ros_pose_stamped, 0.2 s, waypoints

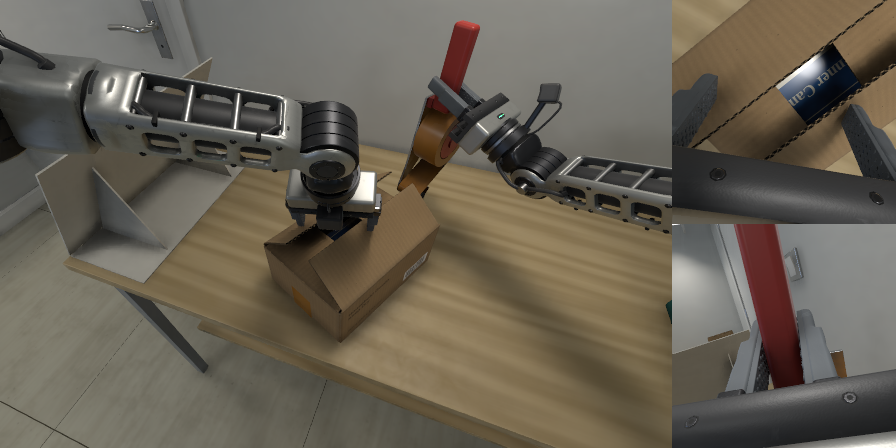R 645 -174 311, 69 64 34, 70 -71 -6, 22. L 464 1 175, 34 -4 -94, -10 -100 1, 100. Base. Head 0 49. Camera 119 0 559, 66 0 -75, 0 -100 0
right_pose: {position: {x: 0.6447, y: -0.1738, z: 0.3105}, orientation: {x: -0.540, y: -0.195, z: -0.752, w: 0.324}}
right_gripper: {position: 0.0218}
left_pose: {position: {x: 0.4643, y: 0.0009, z: 0.1753}, orientation: {x: 0.983, y: -0.048, z: 0.176, w: 0.011}}
left_gripper: {position: 0.1000}
base: {forward: 0.0000, left: 0.0000, turn_left: 0.000}
head: {pan: 0.001, tilt: 0.849}

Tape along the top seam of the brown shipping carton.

right_pose: {position: {x: 0.6387, y: -0.1678, z: 0.2835}, orientation: {x: -0.540, y: -0.195, z: -0.752, w: 0.323}}
right_gripper: {position: 0.0000}
left_pose: {position: {x: 0.4633, y: 0.0009, z: 0.1443}, orientation: {x: 0.983, y: -0.048, z: 0.175, w: 0.011}}
left_gripper: {position: 0.1001}
base: {forward: -0.0001, left: 0.0000, turn_left: 0.000}
